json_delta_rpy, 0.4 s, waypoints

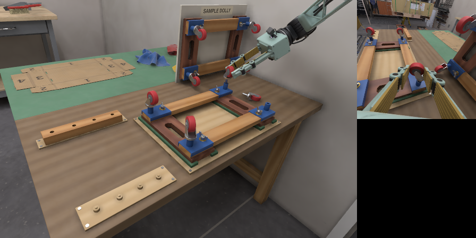R 946 -397 955, 33 76 -57, 92 -39 1, 47. Base. Camera 358 417 1297, 64 -55 -54, -62 -78 7

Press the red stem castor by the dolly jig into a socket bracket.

{"arm": {"position": {"x": 3.1, "y": -0.9, "z": -2.0}, "rotation": {"roll": -0.1, "pitch": 0.5, "yaw": 0.0}, "grip": 0.21}}
